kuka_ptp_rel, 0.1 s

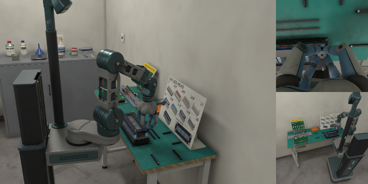R joints 35 -66 -5 134 0 51 160, 420 36 101, 0 0 -100, -63 -77 0, 17, tips 0 -18 156, 18 0 157, 0 19 157, -18 0 156. Torso joints 537. Base. Camera 92 -1200 792, 20 91 -36, 98 -20 3

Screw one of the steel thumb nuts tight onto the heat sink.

PTP_REL {A1 -0.38, A2 0.41, A3 -0.18, A4 0.18, A5 0.01, A6 -0.04, A7 2.99}
GRIP(2.6)
